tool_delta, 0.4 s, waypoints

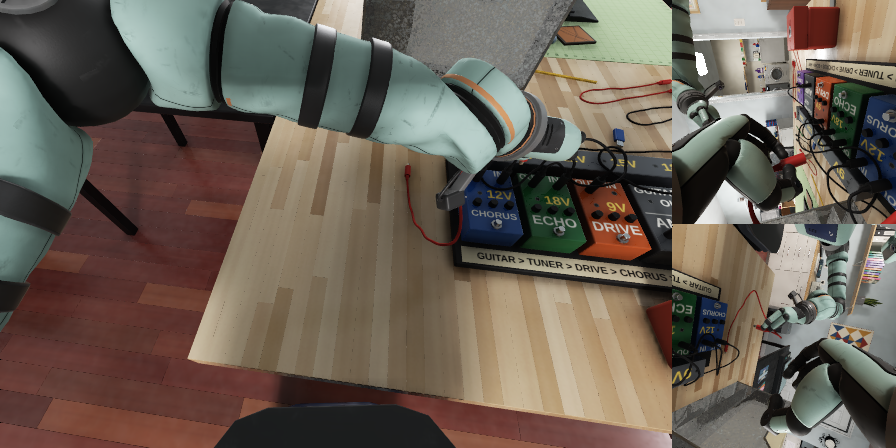R 410 173 316, -24 64 73, -95 0 -32, 14, tips 14 21 91, 14 58 92, 5 37 62. L 253 278 298, 29 67 69, -96 16 25, 2, tips 15 -28 90, 15 -47 91, 6 -38 53. Base. Head -1 44. Camera 473, 0 84 54, 100 0 0

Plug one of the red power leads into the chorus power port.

R500500500500500500501t500500500i500500500m500500499 L510513552503491517498t501493497i502508495m500501501 B500500500
